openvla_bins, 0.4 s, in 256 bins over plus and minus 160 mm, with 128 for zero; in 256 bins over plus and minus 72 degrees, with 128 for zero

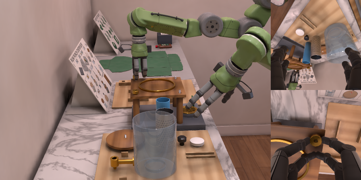R 20 -64 1665, 3 94 34, -12 -34 93, 20, tips 18 -17 145, 18 18 146, -18 5 142, -18 -5 142. L 226 39 1178, -37 64 67, -71 27 -65, 126, tips 18 74 146, 18 -74 147, -18 -74 147, -18 74 146. Base. Camera 697, -4 -94 -35

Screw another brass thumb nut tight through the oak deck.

128 130 124 130 163 141 10 128 128 128 128 128 128 128 128 128 128 128 128 128 128 128 128 128 128 255 128 128 128 128 128 128 128 128 128 128 128 128 128 128 128
